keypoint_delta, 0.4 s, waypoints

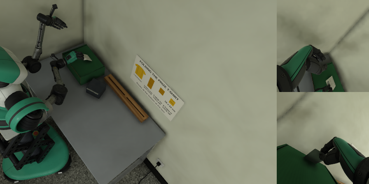R -187 1362 1181, 70 52 49, 42 -85 31, 0, tips 15 40 123, 21 51 125, 4 52 124, -12 46 120, -28 49 109. L -309 1152 1264, 71 67 21, 51 -29 -81, 15, tips 15 -33 124, 21 -63 125, 4 -63 125, -12 -63 121, -28 -65 110. Base. Camera 1534, 16 82 54, 98 -19 0

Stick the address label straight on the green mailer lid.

R496508496494510497499503501t501511495i499490496m500496498r500500500l500501500 L538535530489513464502512460t500495499i500502500m500502500r500502500l500502500 B500500500
